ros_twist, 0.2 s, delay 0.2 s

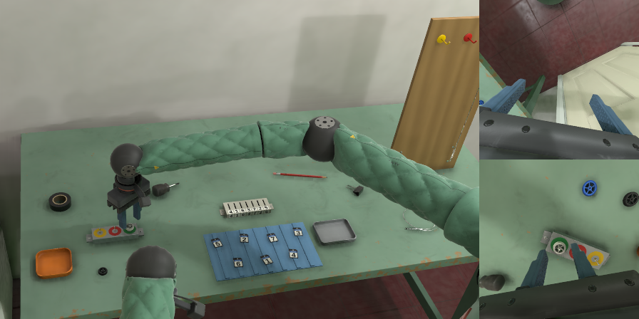R 1006 -159 859, -1 0 -100, 24 97 0, 40. L 677 251 1047, 0 0 -100, 0 100 0, 110. Camera 300 847 2084, 29 -72 -63, -89 -44 9

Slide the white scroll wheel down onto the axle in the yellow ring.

right_twist: {linear: {x: 0.002, y: -0.002, z: -0.027}, angular: {x: 0.00, y: 0.00, z: 0.00}}
right_gripper: {position: 0.040}
left_twist: {linear: {x: -0.002, y: 0.000, z: 0.001}, angular: {x: 0.00, y: 0.00, z: 0.00}}
left_gripper: {position: 0.110}
